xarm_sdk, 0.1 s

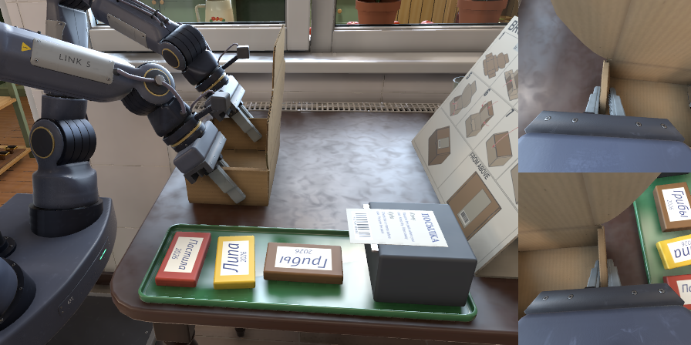R 504 -14 25, 59 1 -81, 0 -100 -1, 9. L 507 193 46, 61 0 -79, 1 -100 1, 16. Base. Camera 631 -631 410, -13 87 -48, 99 13 -3
right.set_servo_cartesian([503.9, -13.6, 25.5, -179.1, -36.2, -0.3])
right.set_gripper_position(70)
left.set_servo_cartesian([507.0, 193.3, 45.8, 179.5, -37.7, 0.7])
left.set_gripper_position(120)
base.move(0.0, 0.0, 0.0)

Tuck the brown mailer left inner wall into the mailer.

right.set_servo_cartesian([503.2, -13.9, 23.2, -179.4, -36.7, 0.5])
right.set_gripper_position(0)
left.set_servo_cartesian([508.6, 195.3, 49.9, 180.0, -38.0, 0.9])
left.set_gripper_position(68)
base.move(-0.1, 0.0, 0.0)
